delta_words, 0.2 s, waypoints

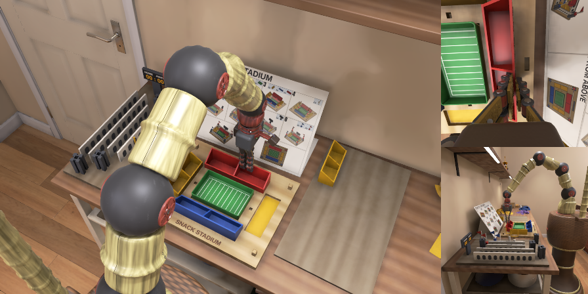R 76 1019 789, 0 100 0, 49 0 87, 3. Base. Camera 1085, -1 76 65, 100 1 0

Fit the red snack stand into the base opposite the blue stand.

R left 1 down 4 tipaway 0 close 3 B500500500
